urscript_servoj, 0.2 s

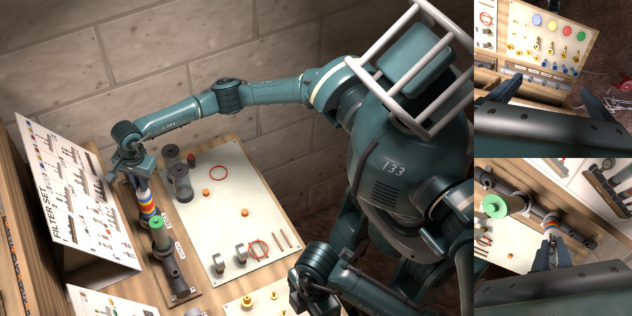R joints 58 46 -44 64 -119 99 -34, 548 -421 216, 0 0 -100, 66 -75 0, 15. L joints 113 50 -94 111 109 -97 62, 406 199 413, 0 0 -100, 0 100 0, 110. Torso joints 489. Base. Camera 721 586 1530, -27 -57 -78, -88 48 -5
servoj([1.0095, 0.7977, -0.7597, 1.1222, -2.0854, 1.7227, -0.5914]) # right
rq_move(220) # right
servoj([1.9648, 0.8656, -1.6369, 1.9357, 1.8937, -1.6978, 1.0826]) # left
rq_move(0) # left
set_torso([0.489])
set_base([0.000, 0.000, 0.0000])

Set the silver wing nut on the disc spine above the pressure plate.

servoj([0.9957, 0.7933, -0.7641, 1.1096, -2.0886, 1.7006, -0.5975]) # right
rq_move(228) # right
servoj([1.9640, 0.8629, -1.6374, 1.9327, 1.8934, -1.6978, 1.0820]) # left
set_base([0.000, 0.000, -0.0002])
